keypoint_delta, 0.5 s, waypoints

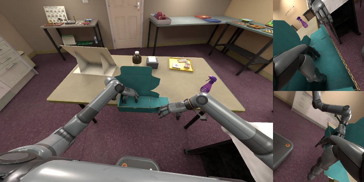R 210 555 266, -15 99 -5, -98 -14 14, 96, tips 17 -13 121, 29 107 123, 6 107 124, -18 107 121. L -44 570 401, 0 100 0, -98 0 -19, 65, tips 17 -6 124, 27 -88 125, 6 -86 124, -16 -87 121. Base. Head 6 49. Camera 1309, 0 75 66, 100 0 0

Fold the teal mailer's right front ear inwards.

R446502575543481491542524499t500500501i500500500m500500500r500500500 L499515502495500495504501497t501497500i500501500m500490502r500500500 B500500500 E499500
